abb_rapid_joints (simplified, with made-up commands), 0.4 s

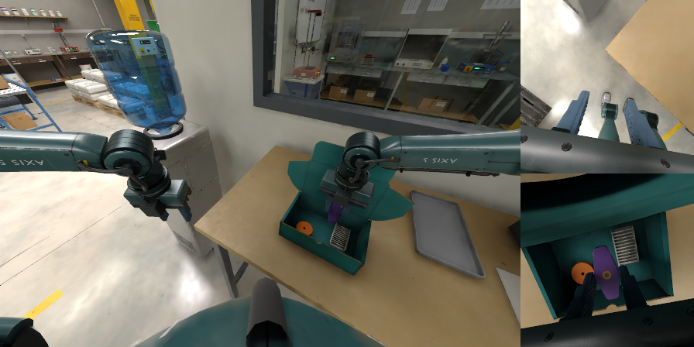R joints 106 47 -115 113 -90 75 -84, 432 -204 129, 8 -6 -100, -52 -86 1, 33. L joints 120 57 -123 129 -90 72 -111, 376 223 162, 14 1 -99, 0 -100 -1, 50. Torso joints 448. Base. Head 2 40. Camera 115 3 526, 77 2 -64, 3 -100 0
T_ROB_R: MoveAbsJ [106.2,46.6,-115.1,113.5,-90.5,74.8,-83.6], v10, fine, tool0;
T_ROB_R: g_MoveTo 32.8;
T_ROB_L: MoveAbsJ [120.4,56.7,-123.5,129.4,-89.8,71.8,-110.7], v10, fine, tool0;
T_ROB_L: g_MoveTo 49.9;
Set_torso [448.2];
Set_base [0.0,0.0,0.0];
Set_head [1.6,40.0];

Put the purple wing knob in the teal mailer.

T_ROB_R: MoveAbsJ [97.1,41.5,-117.9,107.6,-98.1,67.0,-81.7], v200, fine, tool0;
T_ROB_R: g_MoveTo 26.1;
T_ROB_L: MoveAbsJ [120.4,56.8,-123.5,129.4,-89.7,71.7,-110.8], v10, fine, tool0;
Set_base [0.0,0.1,0.0];
Set_head [1.6,39.9];
